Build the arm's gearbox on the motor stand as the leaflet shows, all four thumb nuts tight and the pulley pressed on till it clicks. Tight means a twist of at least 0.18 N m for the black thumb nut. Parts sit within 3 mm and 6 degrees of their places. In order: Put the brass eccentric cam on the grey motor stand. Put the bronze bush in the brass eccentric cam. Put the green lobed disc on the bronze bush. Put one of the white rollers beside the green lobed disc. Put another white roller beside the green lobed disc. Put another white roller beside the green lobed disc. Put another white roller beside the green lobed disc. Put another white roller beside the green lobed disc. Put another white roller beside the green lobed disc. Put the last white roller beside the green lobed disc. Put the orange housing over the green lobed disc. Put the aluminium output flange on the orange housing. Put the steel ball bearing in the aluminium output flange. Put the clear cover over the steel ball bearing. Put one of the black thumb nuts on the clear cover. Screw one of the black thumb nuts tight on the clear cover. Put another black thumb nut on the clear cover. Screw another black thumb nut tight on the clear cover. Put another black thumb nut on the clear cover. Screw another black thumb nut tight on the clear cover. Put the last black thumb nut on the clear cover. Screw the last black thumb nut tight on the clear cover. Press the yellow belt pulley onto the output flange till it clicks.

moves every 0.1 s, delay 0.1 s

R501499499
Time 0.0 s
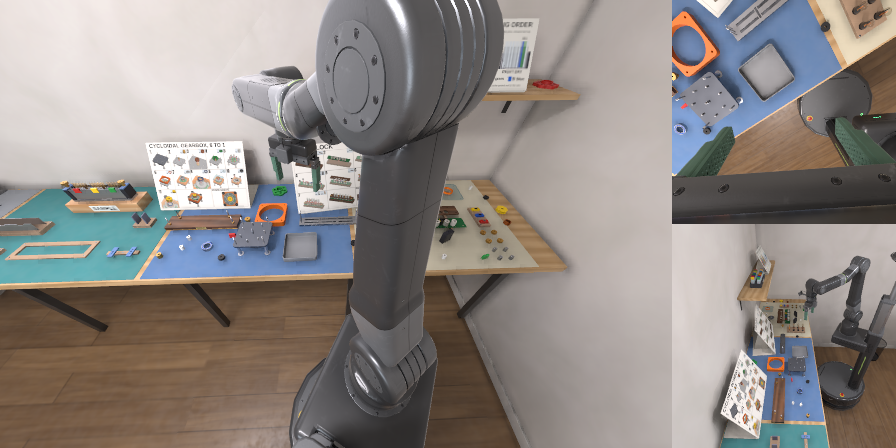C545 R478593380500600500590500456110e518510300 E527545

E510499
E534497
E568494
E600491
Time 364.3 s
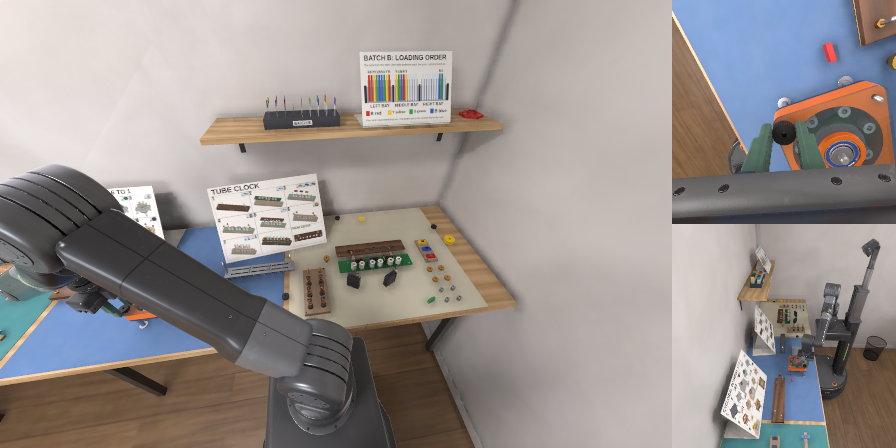C541 R348657326499600498517502599025e418544296 E491541

R501499499500516499500
R501499499500516499500
R501499499500515500500
R501499499500515500500
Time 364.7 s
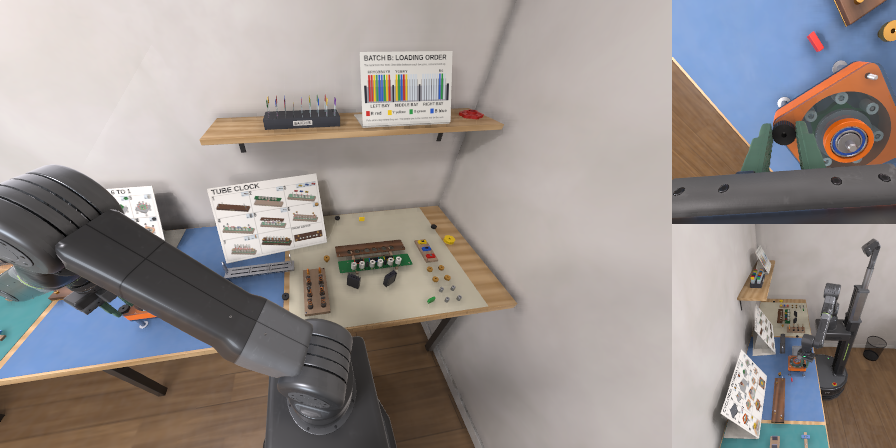C541 R348657326499600499540501592025e418544296 E491541

R501499499499515500500
R502499499499515500500
R501499499500515500500
R501499500500515500500
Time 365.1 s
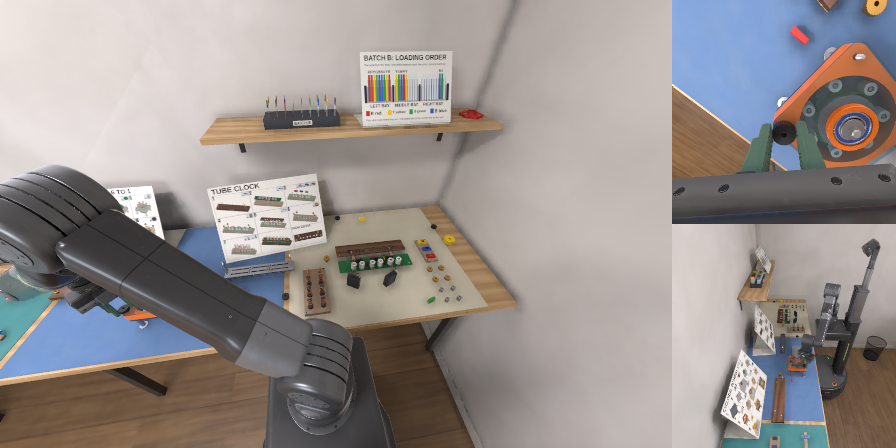C541 R349661334499600499560502580025e418548303 E491541

R501499500500513500500
R501499500500508500500
hold
hold
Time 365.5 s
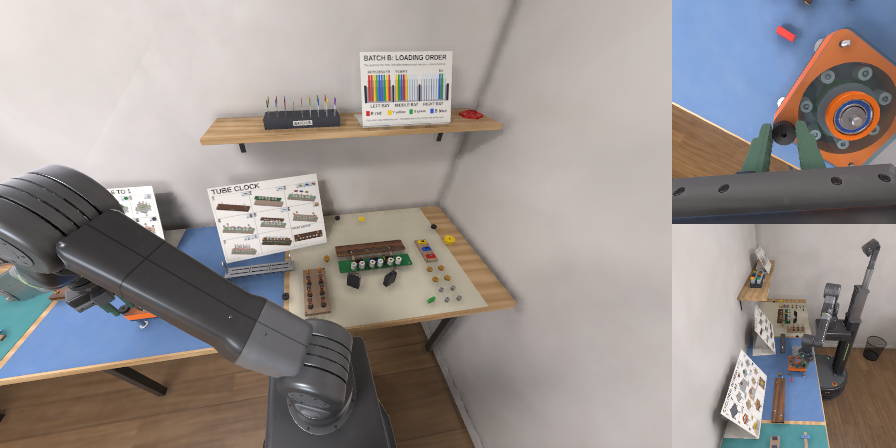C541 R348657326499600499570502572025e418544296 E491541

R501499499500503500500
R501499499500517500500
R501499499499530500500
R502499500499535500500
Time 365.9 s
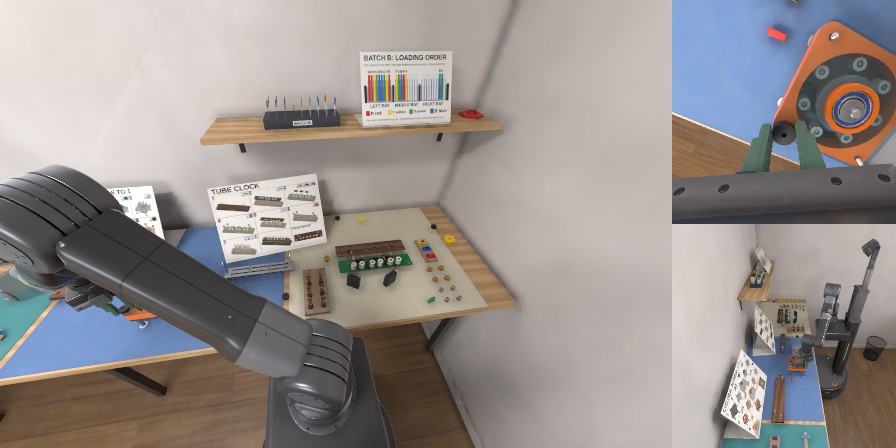C541 R348657326499600499585502553025e418544296 E491541

R502499500499536500500
R502499500500537500500
R501499499500537500500
R501499499499536500500
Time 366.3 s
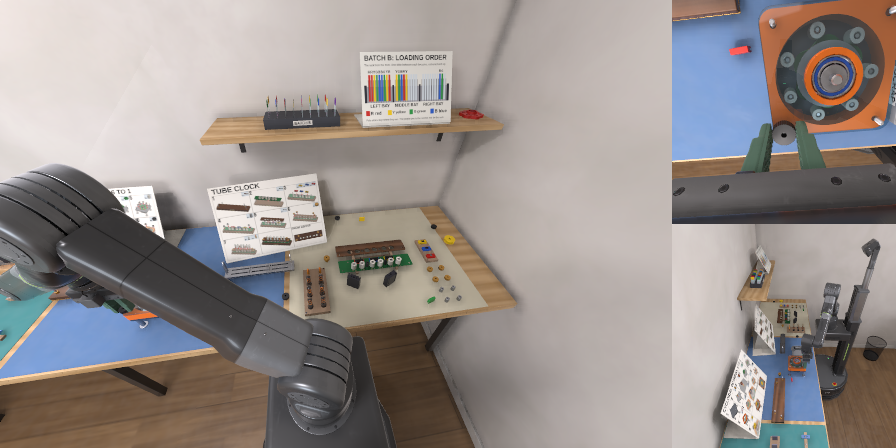C541 R349661334498600499600502499025e418548304 E491541

R501499499499536500500
R501499500499537499500
R501499500500537499500
R501499499500536500500
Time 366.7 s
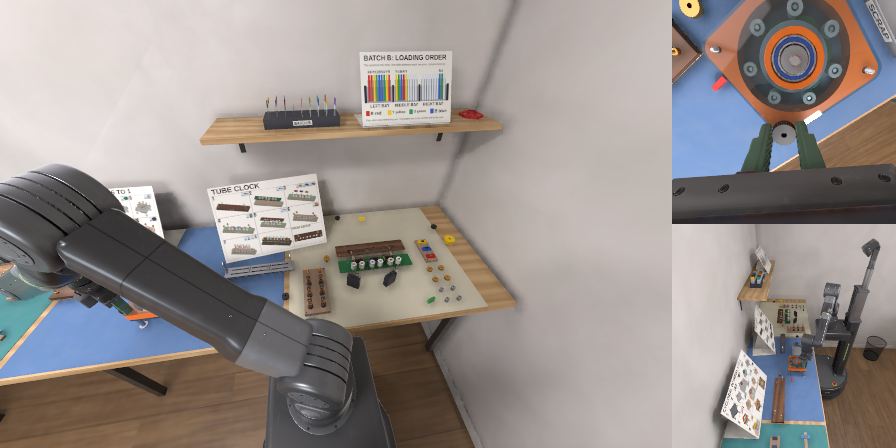C541 R349657326499600499585501447025e418544296 E491541

R501499499500536500500
R501499499499537500500
R501499499499537500500
R501499500500533500500
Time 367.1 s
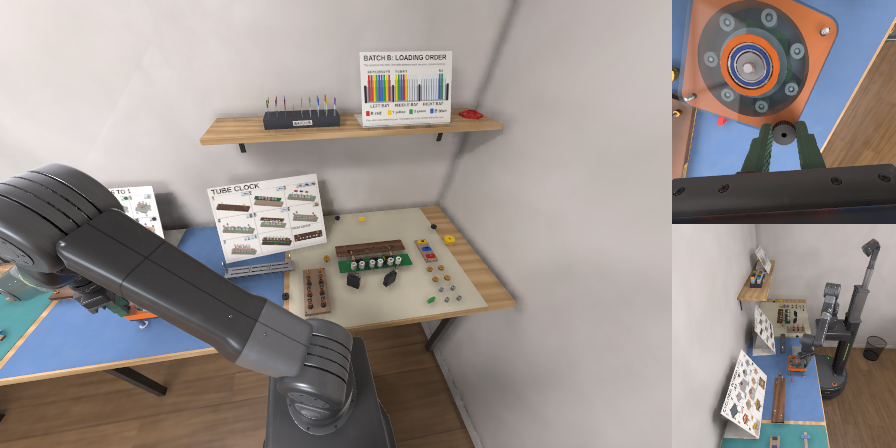C541 R349657326499600499544500410025e418544296 E491541

R501499500500520500500
hold
hold
R501499500500500500514
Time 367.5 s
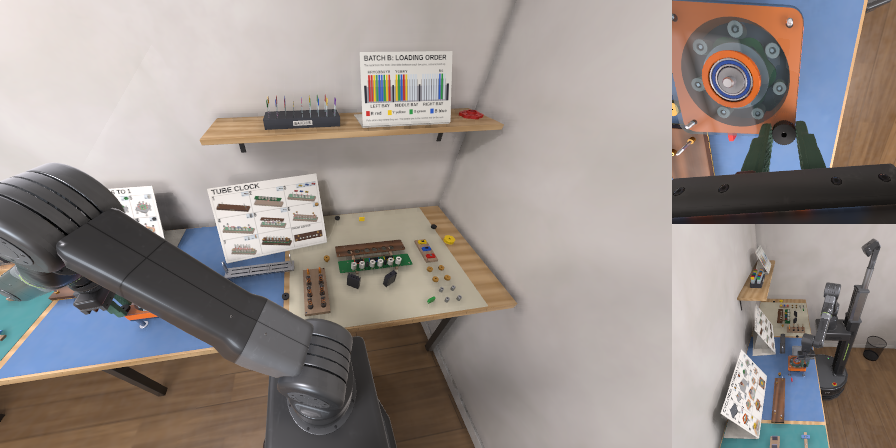C541 R349657326499600500528500404025e418544296 E491541

hold
hold
hold
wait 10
R501499500500497500500
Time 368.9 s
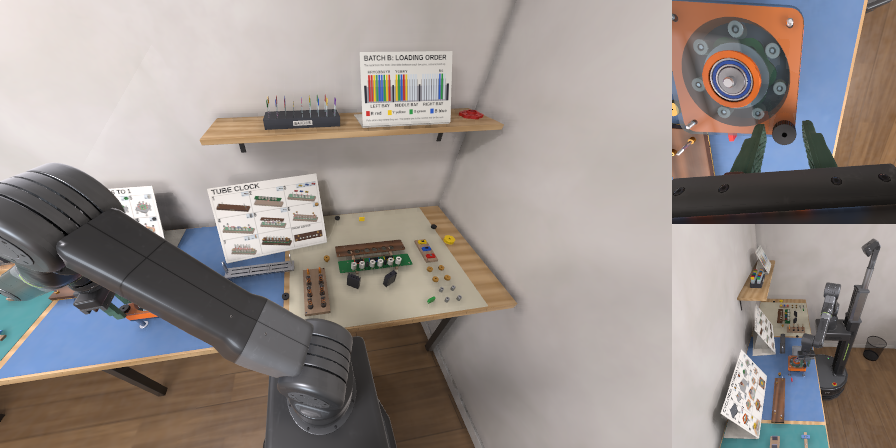C541 R349657326499600500528500404039e418544296 E491541

R501499500500486500500
R501500499500475501500
R501500499500470501500
R501499500501470500500
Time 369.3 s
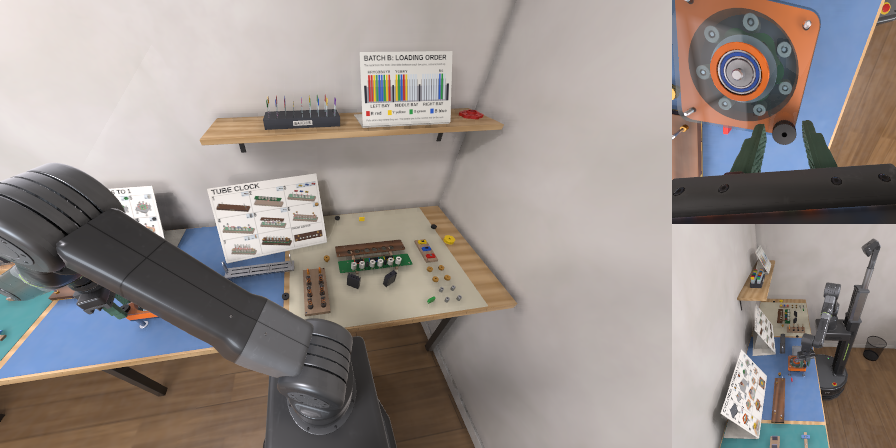C541 R349657326498600499552500415039e418544296 E491541

R500499500501470500500
R500499499500470500500
R501499499500470501500
R501499500500469501500
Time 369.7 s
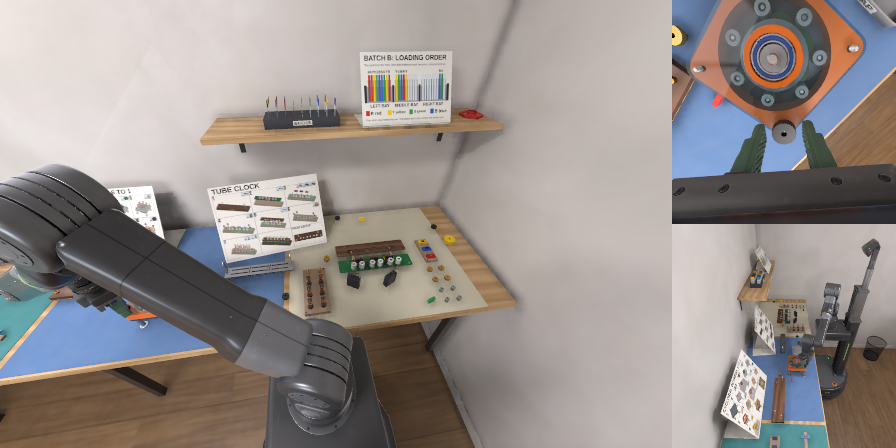C541 R348657326498600499585501447039e418544296 E491541

R501499500500469500500
R501500500500470500500
R501500500500470500500
R502499500500470500500
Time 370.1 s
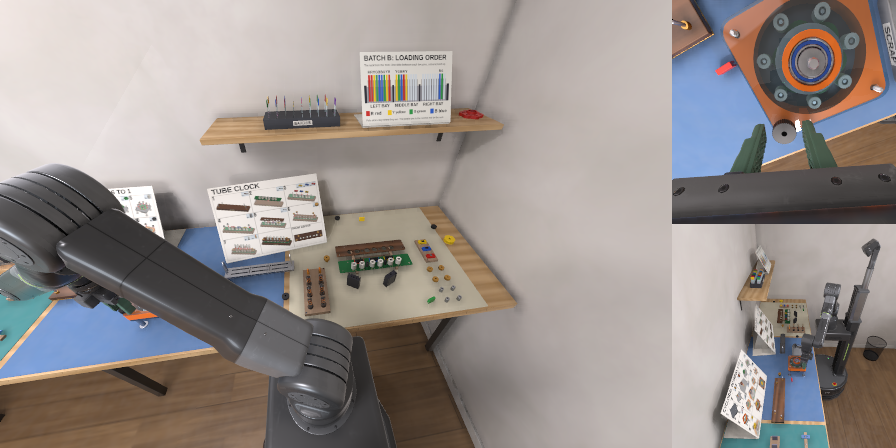C541 R348657326498600498600501491039e418544296 E491541

R502499500500470501500
R501499500500470501500
R501499500501470500500
R501499499501470500500
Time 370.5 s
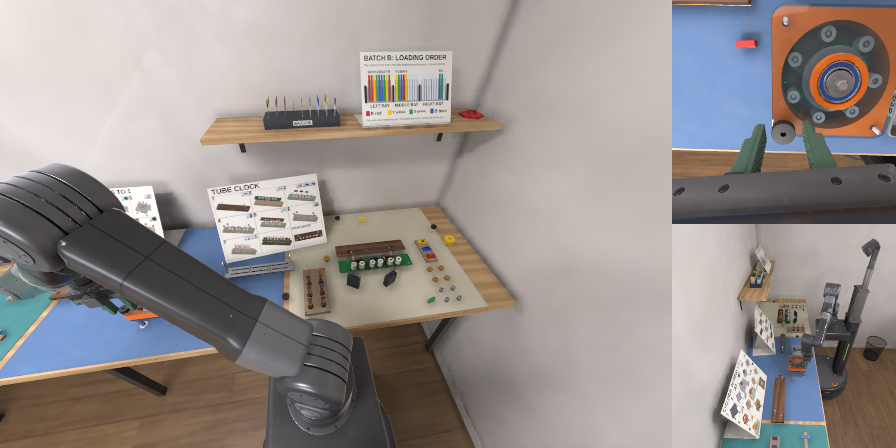C541 R349657326498600498595502531039e418544296 E491541

R501499499500470500500
R501499500500469501500
R501500500500469501500
R501499500500470500500
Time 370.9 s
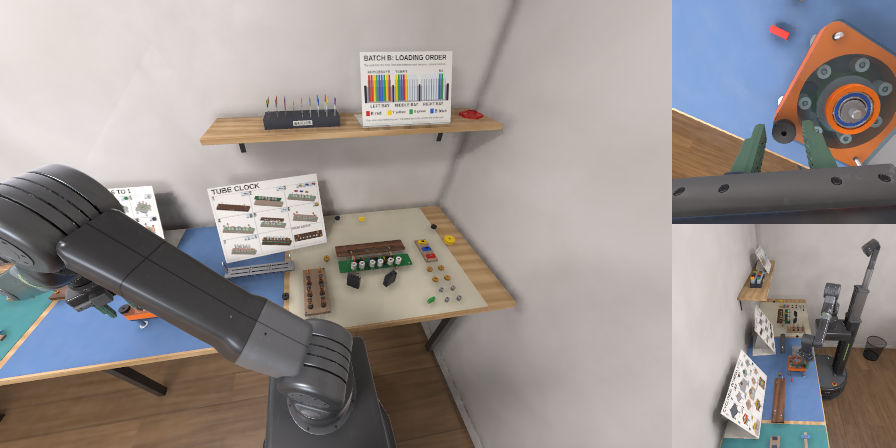C541 R348657326499600498566502575039e418544296 E491541

R501499500501470500500
R501499500501470501500
R501499499500470501500
R501500500500470500500
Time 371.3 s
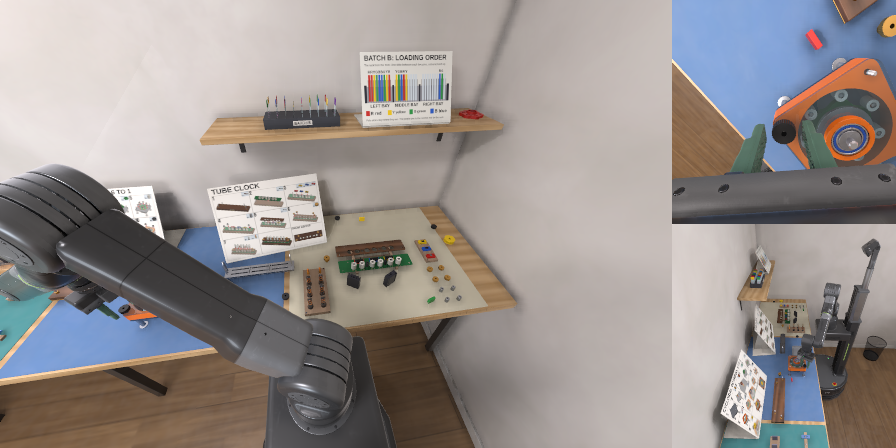C541 R348657326499600498526502597039e418544296 E491541

R501500500500470500500
R501499500500470500500
R501499500501473501500
R501499500501484501500
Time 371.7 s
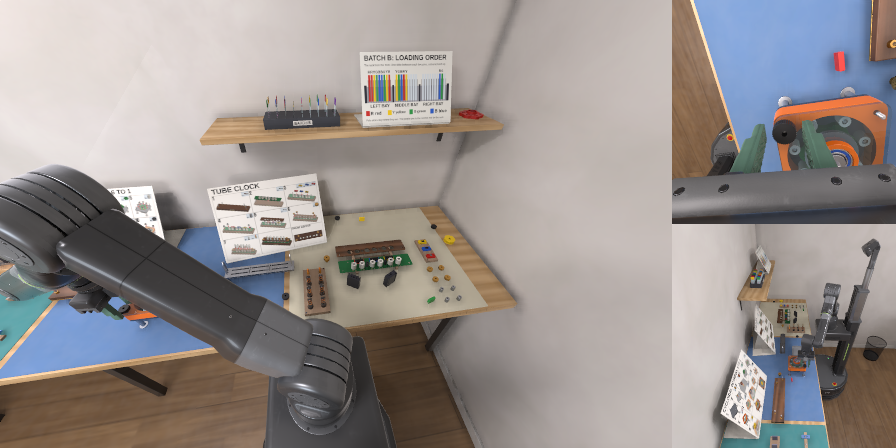C541 R348657326500600498481502598039e418544296 E491541

R501499499500495500500
hold
R501500500500500500500
hold
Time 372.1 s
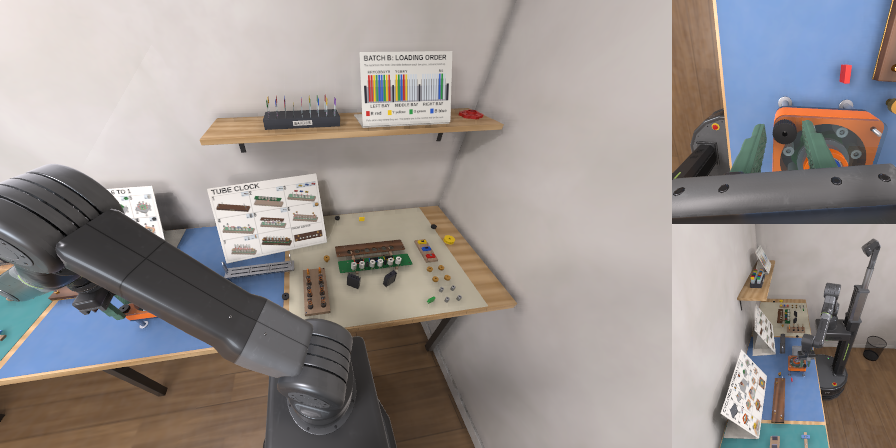C541 R348657326500600498472502596039e418544296 E491541

R501499500
hold
hold
R501499500500500500493
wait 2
R501499500500500500493
hold
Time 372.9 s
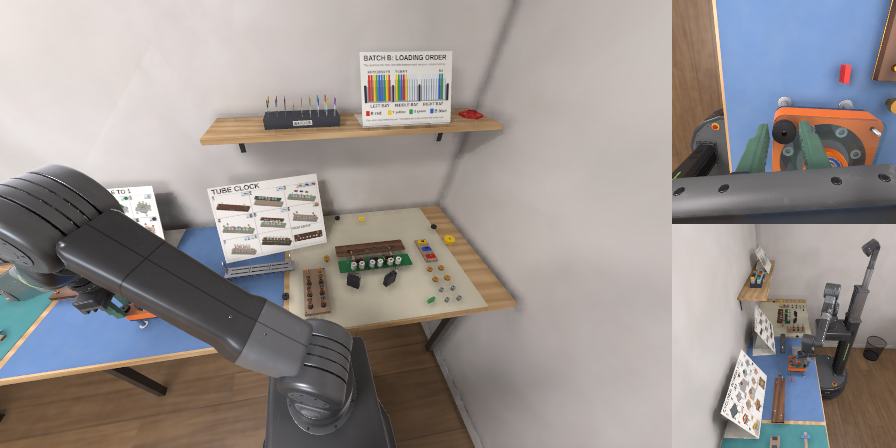C541 R348657326500600498472502596025e418544296 E491541

R501499500500500500493
hold
hold
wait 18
R501499500500504500500
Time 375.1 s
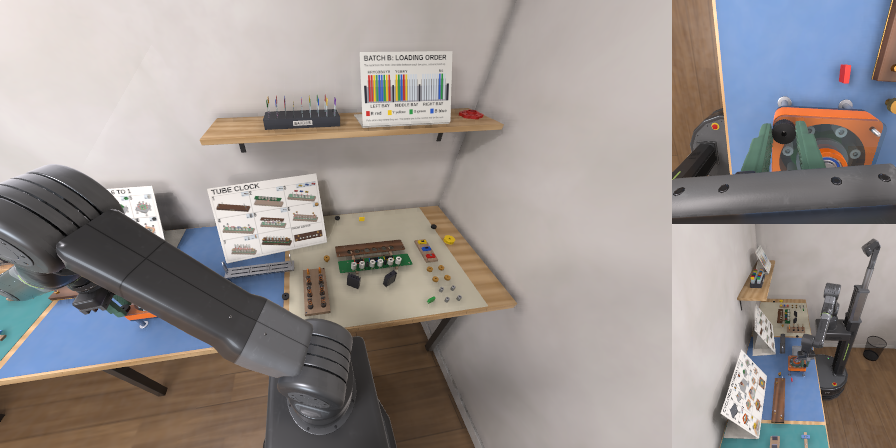C541 R348657326500600498472502596025e418544296 E491541

R501499500500518500500
R501499500500533500500
R500499499500537500500
R500500499499528500504
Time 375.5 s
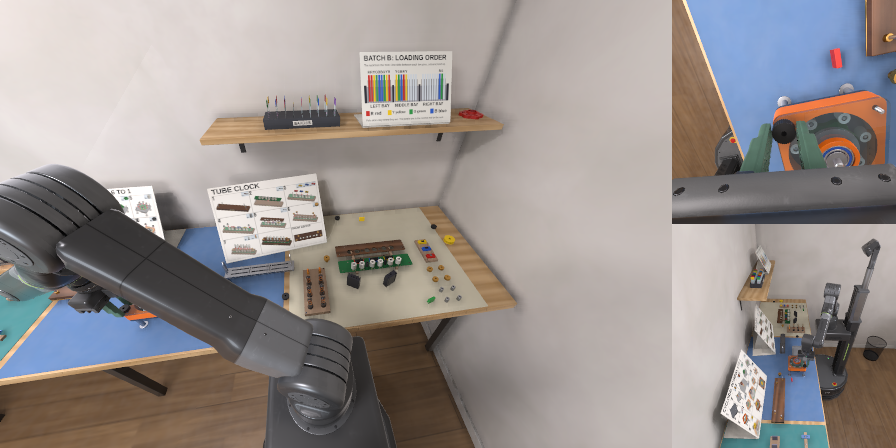C541 R348657326499600499511501599026e418544296 E491541

R501500500499518500500
R502500499499513500500
R501499500500513500504
R501499500500513500500
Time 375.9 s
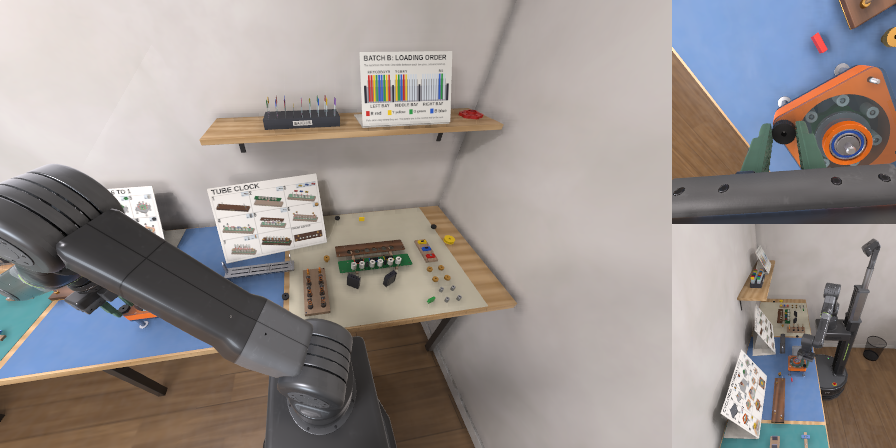C541 R348657326499600498534502594025e418544296 E491541

R501499500500513500500
R501499500500514500500
R501499500500513500500
R501499499499515500500
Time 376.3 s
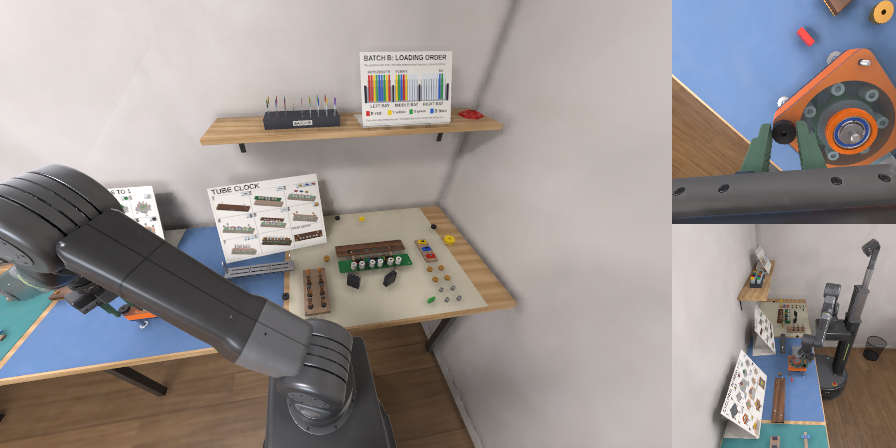C541 R348657326499600498552502585026e418544296 E491541

R501499499499526500500
R501499500500535500500
R501499500500538500500
R501499499499539500500
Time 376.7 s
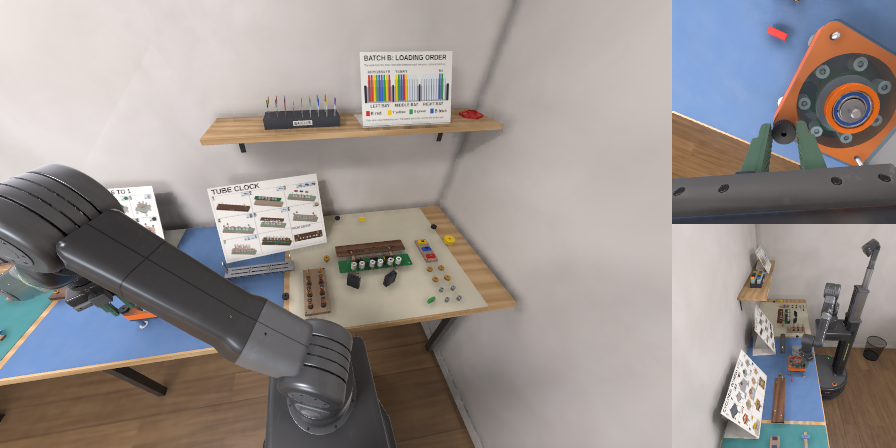C541 R348657326499600499585502553026e418544296 E491541

R501500500499540500504
R501499500500491500500
hold
hold
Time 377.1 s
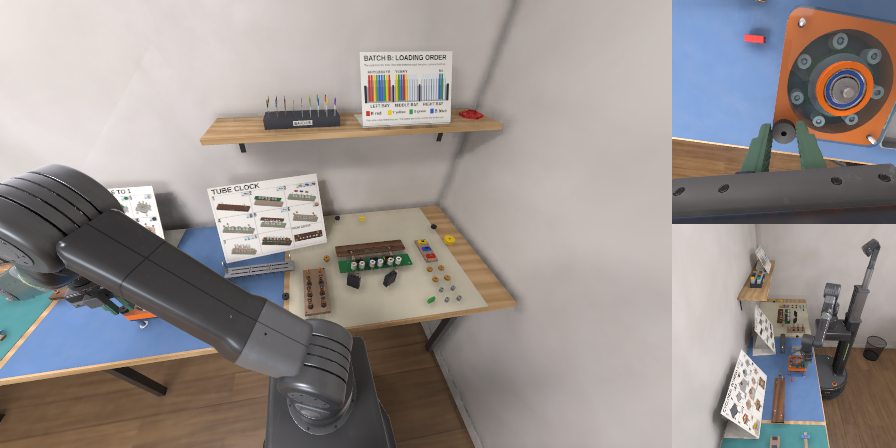C541 R348657326499600498589501546026e418544296 E491541

hold
hold
R501499500500500500515
R501499500500500500513
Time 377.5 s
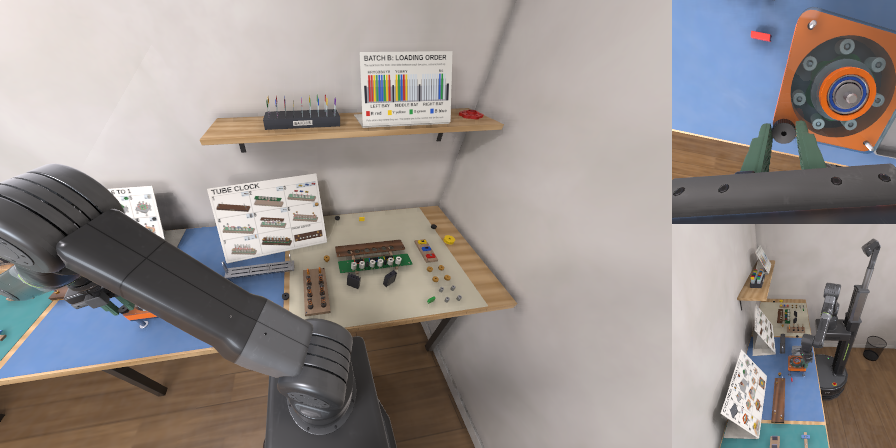C541 R348657326499600498589501546040e418544296 E491541

hold
hold
hold
hold
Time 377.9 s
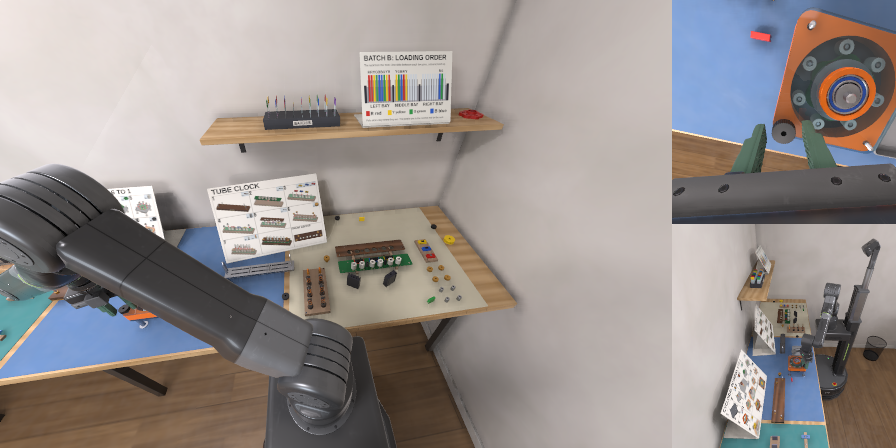C541 R348657326499600498589501546038e418544296 E491541

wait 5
R501499500500497500500
R501499500500486500500
R501500500500475501500
R501500500500470501500
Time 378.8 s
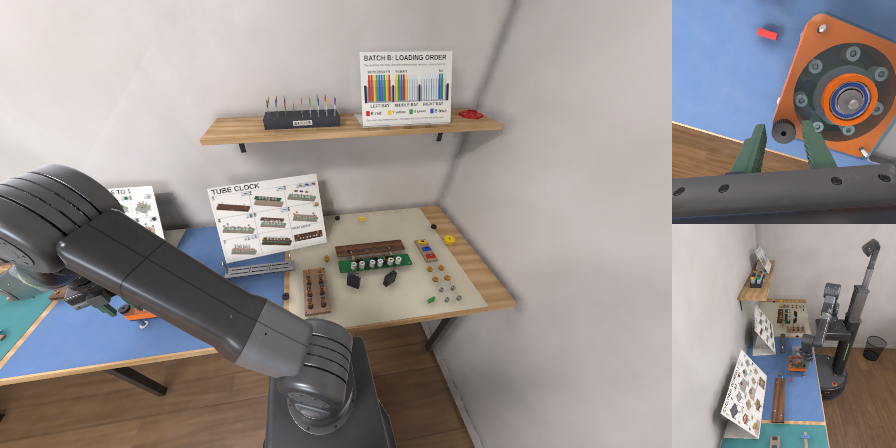C541 R348657326499600498577502563038e418544296 E491541

R501499500501470500500
R501499499501470500500
R501499499500473500500
R501499500500484500500
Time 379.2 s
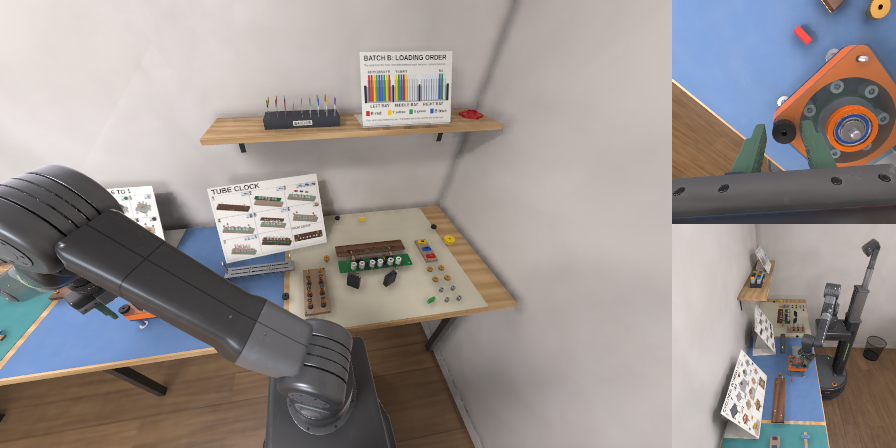C541 R348657326500600498543501590038e418544296 E491541

hold
hold
hold
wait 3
R501499500500500501462
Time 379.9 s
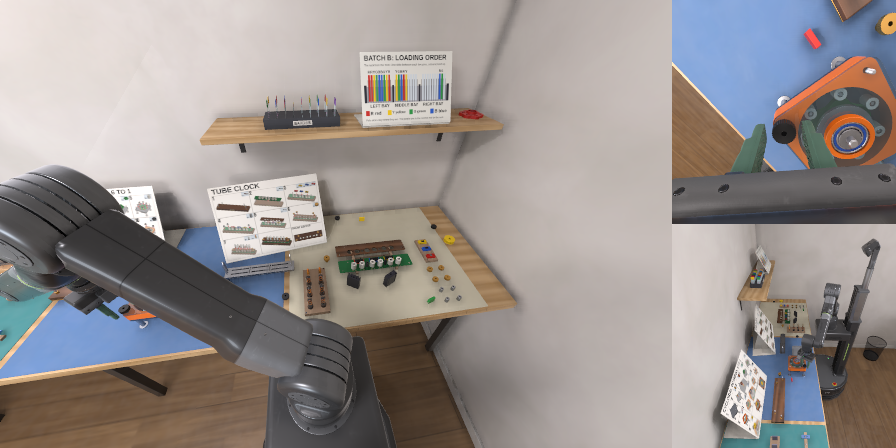C541 R348657326500600499539501592038e418544296 E491541

hold
hold
hold
hold
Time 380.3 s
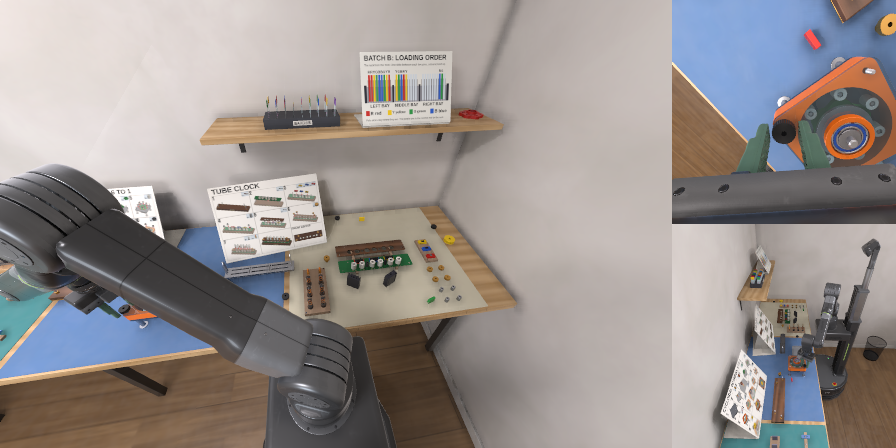C541 R348657326499600499539502592025e418544296 E491541

hold
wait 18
R501500500500505500500
R501500500500509500500
R501500500500511500500
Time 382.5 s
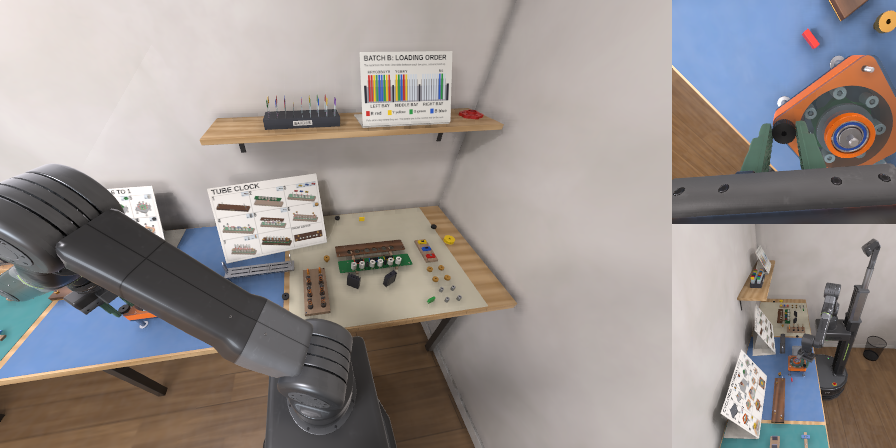C541 R348657326499600499543501590025e418544296 E491541

R501499500499511500500
R501499500499511500500
R501499500500511500500
R501499500500508500500
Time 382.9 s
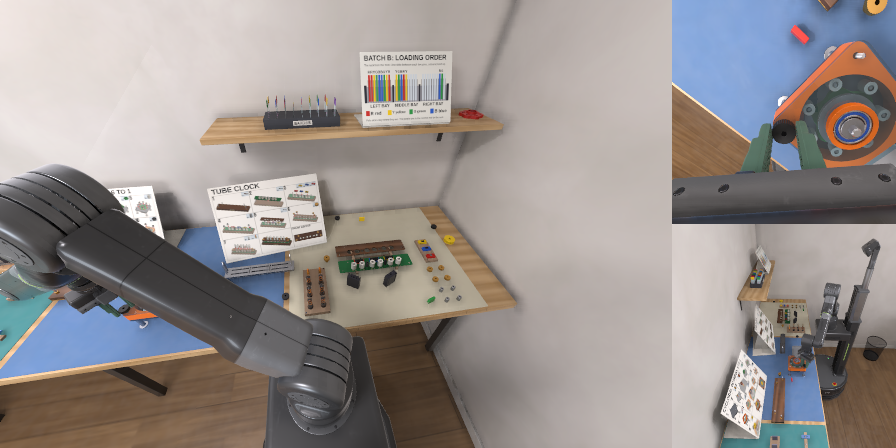C541 R348657326499600498558502581025e418544296 E491541

R501499500500505500500
R501499500500504500500
R501499500500504500500
R501499500500503500500
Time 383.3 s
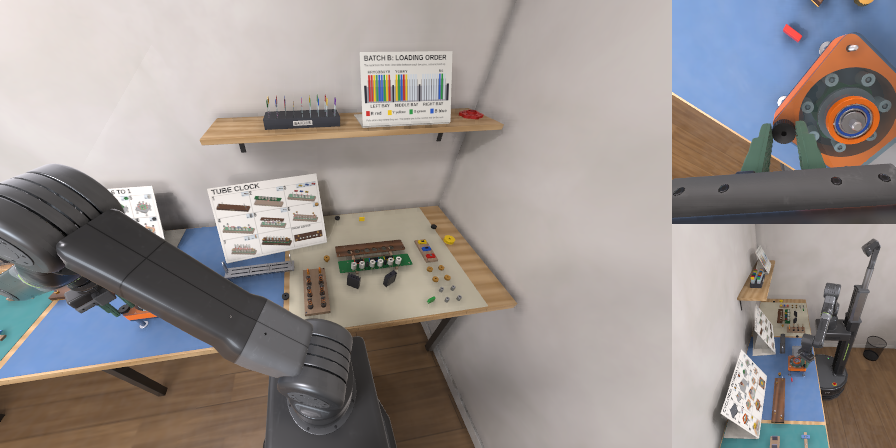C541 R348657326499600498564502577025e418544296 E491541

R501499500500503500500
R501499500500504500500
R501499500500504500500
R501499500500505500500
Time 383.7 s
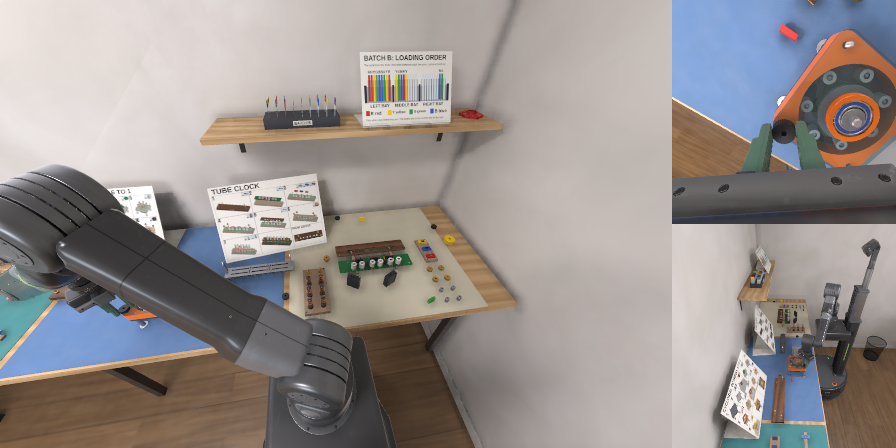C541 R348657326499600498567502574025e418544296 E491541

R501499500500508500500
R501499500500510500500
R501499500500510500500
R501499500500508500500
